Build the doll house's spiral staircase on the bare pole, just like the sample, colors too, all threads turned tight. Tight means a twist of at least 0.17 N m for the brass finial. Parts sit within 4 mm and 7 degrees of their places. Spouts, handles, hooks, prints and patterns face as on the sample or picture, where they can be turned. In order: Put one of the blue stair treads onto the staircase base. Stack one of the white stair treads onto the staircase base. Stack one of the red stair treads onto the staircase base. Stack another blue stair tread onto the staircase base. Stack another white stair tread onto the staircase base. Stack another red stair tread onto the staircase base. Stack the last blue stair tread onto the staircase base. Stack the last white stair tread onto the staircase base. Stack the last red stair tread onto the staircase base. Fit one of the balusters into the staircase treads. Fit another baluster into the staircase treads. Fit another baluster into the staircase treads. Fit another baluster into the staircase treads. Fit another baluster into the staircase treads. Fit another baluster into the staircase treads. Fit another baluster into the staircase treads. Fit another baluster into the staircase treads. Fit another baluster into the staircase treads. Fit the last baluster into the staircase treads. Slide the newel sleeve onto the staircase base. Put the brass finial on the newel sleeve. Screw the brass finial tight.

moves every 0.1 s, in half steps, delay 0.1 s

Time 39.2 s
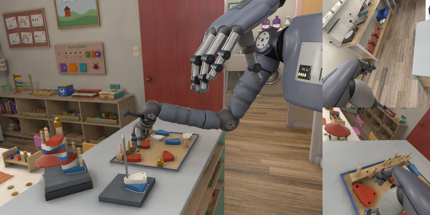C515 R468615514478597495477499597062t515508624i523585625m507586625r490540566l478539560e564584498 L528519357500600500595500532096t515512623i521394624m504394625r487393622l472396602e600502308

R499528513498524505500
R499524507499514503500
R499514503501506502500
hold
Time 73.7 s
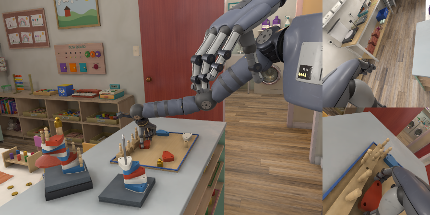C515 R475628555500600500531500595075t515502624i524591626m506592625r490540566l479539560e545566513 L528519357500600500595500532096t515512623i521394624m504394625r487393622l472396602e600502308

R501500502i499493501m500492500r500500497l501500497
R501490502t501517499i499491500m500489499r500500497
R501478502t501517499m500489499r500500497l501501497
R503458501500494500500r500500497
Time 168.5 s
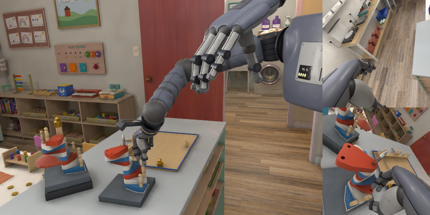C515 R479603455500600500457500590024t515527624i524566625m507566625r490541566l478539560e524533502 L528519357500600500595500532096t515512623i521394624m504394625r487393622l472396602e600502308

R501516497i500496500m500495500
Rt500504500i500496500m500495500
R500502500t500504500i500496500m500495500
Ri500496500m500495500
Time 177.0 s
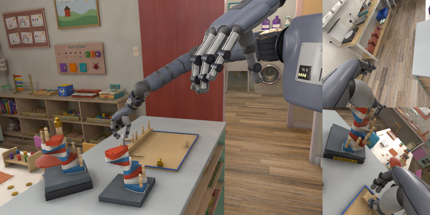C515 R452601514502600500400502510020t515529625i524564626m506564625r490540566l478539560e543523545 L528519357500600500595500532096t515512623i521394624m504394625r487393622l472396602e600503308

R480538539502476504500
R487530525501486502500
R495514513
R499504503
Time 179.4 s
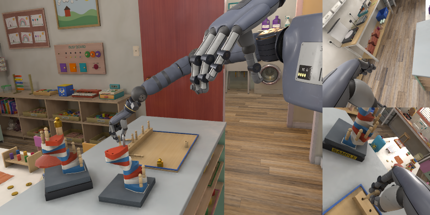C515 R449603520500600500400500497001t514538624i525553626m506555625r490540561l479540555e543524545 L528519357500600500595500532096t515512623i521394624m504394625r487393622l472396602e600503308

R525416452501524502500r500501497l500500498e512462519
R533428438501532502500
R534452431501536502500r500501497l500500498
R535474429501536502500
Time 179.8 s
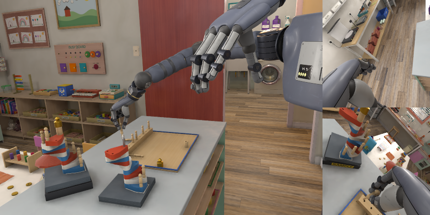C515 R454588510498600500401498515002t515537624i525553626m506555625r490541559l479540553e545518548 L528519357500600500595500532096t515512623i521394624m504394625r487393622l472396602e600502308

R535490429501536502500
R535496429501538502500r500501499l500501499
R535500429501538502500e462500457
R537500428501538502500
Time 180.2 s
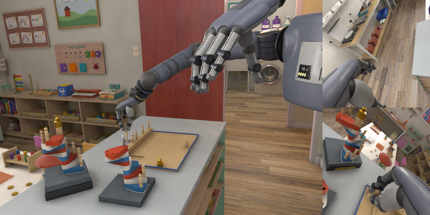C515 R463586493496600502411496545002t515537624i525553626m506555625r490542557l478541551e539519540 L528519357500600500595500532096t515512623i521394624m504394625r487393622l472396602e600502308

R537500428503538501500r499501499l500501499
R537504428503536501500
R535510429503536501500
R534520431503536501500
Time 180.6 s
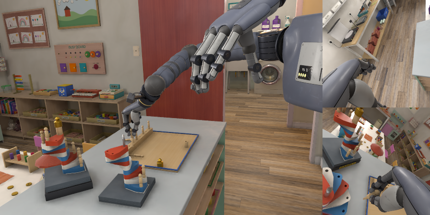C515 R469586479495600504424493565001t515537624i525553626m506555625r490543556l478542551e532521531 L528519357500600500595500532096t515512623i521394624m504394625r487393622l472396602e600503308

R534538436503534501500t502512496i498493497m499494497
R530550442503530501500t502510497i498494498m499495498e475530426
R521544458500522500500
R511528476500514500500
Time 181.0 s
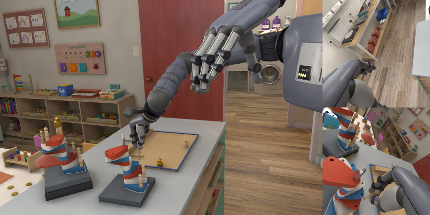C515 R476595466495600507441492581002t515537624i525554626m506555625r490543556l478542551e526527515 L528519357500600500595500532096t515512623i521394624m504394625r487393622l472396602e600503308

R507514491
R503504497500502500500
Ri498493497
R500500500t501511496
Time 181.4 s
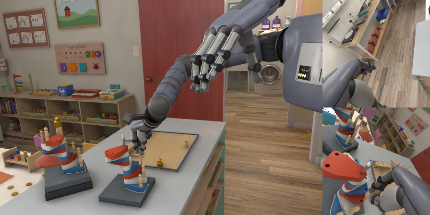C515 R477597464495600507445491583002t515537624i525554626m506554625r490543556l478542551e525529510 L528519357500600500595500532096t515512623i521394624m504394625r487393622l472396602e600503308

R500502500
R501508502497500499500t502512496m500495497
R501516502494500500500
R501518502
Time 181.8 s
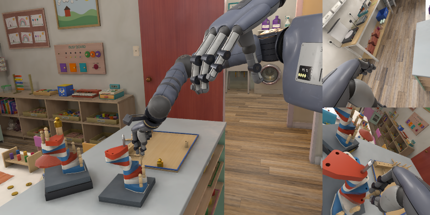C515 R477599464496600505445493583001t514537624i524553626m506554625r490543556l478542551e525530511 L528519357500600500595500532096t515512623i521394624m504394625r487393622l472396602e600503308

R501516502
R498516501
R498518501
R501512502
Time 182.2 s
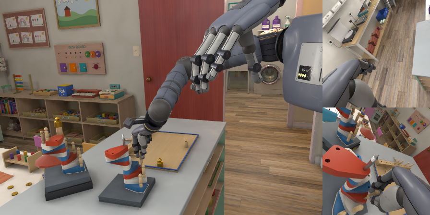C515 R477602464495600504445494583001t514537624i524553626m506554625r490543556l478542551e525532511 L528519357500600500595500532096t515512623i521394624m504394625r487393622l472396602e600503308

Rt503513496i498493498
Rm500494498
R499510503i498492497
hold
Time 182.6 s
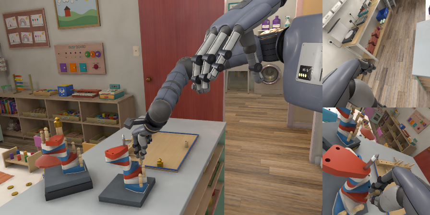C515 R477602464495600504445493583001t514538624i525553626m506554625r490543556l478542551e525532511 L528519357500600500595500532096t515512623i521394624m504394625r487393622l472396602e600503308

R501504502
R501500502
R501494502
R501490502
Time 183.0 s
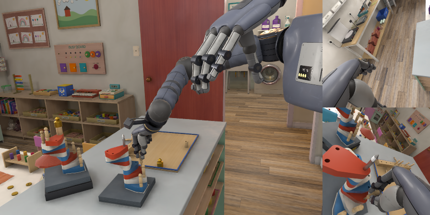C515 R477602465495600504445494583001t514537624i525553626m506554625r490543556l478542551e525532511 L528519357500600500595500532096t515512623i521394624m504394625r487393622l472396602e600503308

R500488500498500501500
R500488500496500502500
R503488501496500500500
R503490501496500500500
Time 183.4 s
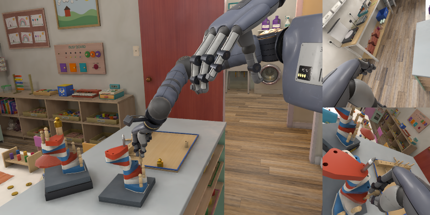C515 R477600465495600503445495584001t514537624i525553626m506554625r490543556l478542551e526531512 L527519357500600500595500532096t515512623i521394624m504394625r487393622l472396602e600503308

R501496502
hold
hold
hold
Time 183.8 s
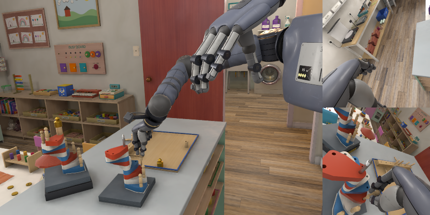C515 R477599465495600501445496584001t514537624i525553626m506554625r490543556l478542551e526531513 L527519357500600500595500532096t515512623i521394624m504394625r487393622l472396602e600503308

R501504502504500498500
R501508502506500498500
R501514502
R499516503
R499518503
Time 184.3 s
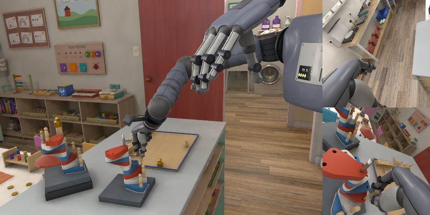C515 R477601465496600504445495584001t514537624i525553626m506554625r490543556l478542551e526532512 L528519357500600500595500532096t515512623i521394624m504394625r487393622l472396602e600503308

R499518503
R501516502
R501514502501500497500t504514495
hold
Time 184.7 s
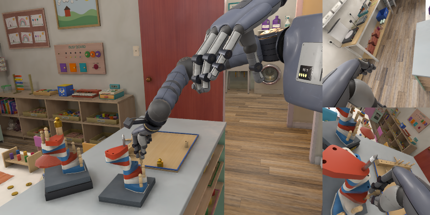C515 R477602466495600504445495584001t514537624i525552626m506554625r490543556l478542551e526532512 L528519357500600500595500532096t515512623i521394624m504394625r487393622l472396602e600503308

hold
R502506499t503510497i498494498m500495498
R502500499499500498500t501503499i499498499m500498499
R501496502494500496500t500499500i500501500m500501500
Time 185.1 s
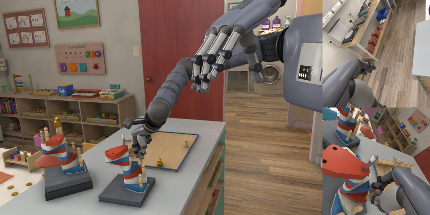C515 R477603466496600504445495584001t515538624i525553626m506554625r490543556l478542551e526532512 L528519357500600500595500532096t515512623i521394624m504394625r487393622l472396602e600503308

R499492503490500491500t500498500i500502500m500502500e502486514
R497482503485500489500t500497500i500503500m500503500
R497476503482500488500t500496500i500504500m500504500
R501484502t500489500i500514499m500513499r500498504l500498504
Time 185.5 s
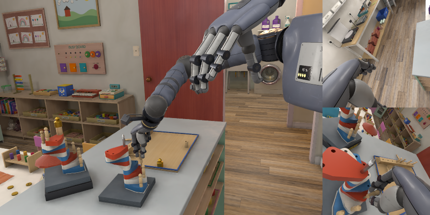C515 R477601466502600497445503584006t515535624i525556626m506557626r490543556l478542551e526530515 L527519357500600500595500532096t515512623i521394624m504394625r487393622l472396602e600503308

R500494500i499513499r500499504l500499503
Rm500508500r500498507l501498506
Rl501499503
R500498500r500500504l500500502
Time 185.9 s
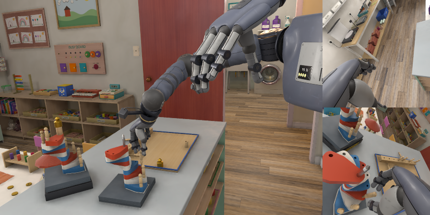C515 R477599466505600492445509583029t515525624i525569625m506569625r490541560l478540554e527529517 L528519357500600500595500532096t515512623i521394624m504394625r487393622l472396602e600503308

R499488503r500500502l500500502
R499478507r500500502
R492478517
R485486526r500500501l501500501
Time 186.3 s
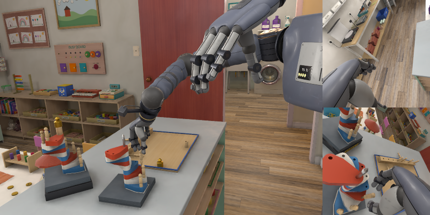C515 R477596466505600492445509583030t515524624i524570625m506569625r490540565l478539558e527528517 L528519357500600500595500532096t515512623i521394624m504394625r487393622l472396602e600503308

R484498524r500500501l501500501
R489506515l501500501
R495510509
R499512503
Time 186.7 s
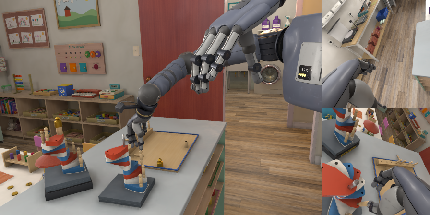C515 R474595471505600492445509583030t515524624i524570625m506569625r490540566l479539559e528528520 L528519357500600500595500532096t515512623i521394624m504394625r487393622l472396602e600503308

R499516498
R497524499t501500500
R498532501
R499536503501500497500
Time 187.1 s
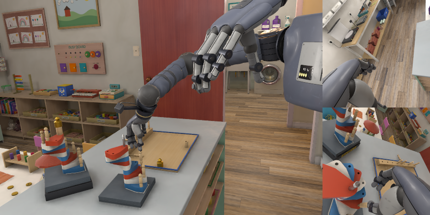C515 R473596470504600491445510583031t515523624i524570625m506569625r490540566l479539559e528528519 L528519357500600500595500532096t515512623i521394624m504394625r487393622l472396602e600503308

R502534504t500502501
hold
hold
Rt500506500
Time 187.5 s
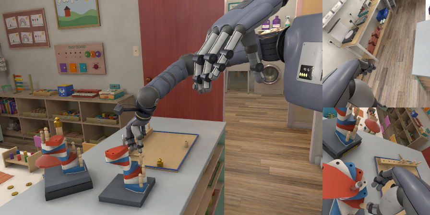C515 R473598470505599490445511583035t515520625i524570625m506569625r490540566l479539559e528529519 L528519357500600500595500532096t515512623i521394624m504394625r487393622l472396602e600503308

Rt501507500
R502522504t501508499
R501510502t501509499
R499496498t501509499i499497500m500497500e495490493
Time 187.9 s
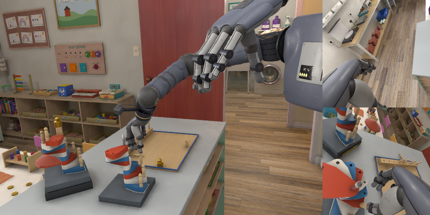C515 R473598470505599490445512583033t515521625i524570625m506569625r490540566l479539559e528529519 L528519357500600500595500532096t515512623i521394624m504394625r487393622l472396602e600503308

R501492493505500502500t500506499i499499500m500498499
R506492489507498506500t501507499i499497500m500495499r500500498l500500499
R516494482511498506500t501511497i499495499m500494498r500500497l500500497
R520492476511500506500t500498500i500498500m500500501r500500501l500500501
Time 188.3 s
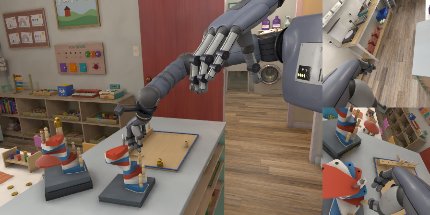C515 R474597468503600495445506583017t516533623i523566625m506564624r490540565l479539558e527528517 L527519357500600500595500532096t515512623i521394624m504394625r487393622l472396602e600503308

R515494479509500505500m500502501r500500502
R509498485506500504500r500500502l500500502
hold
hold
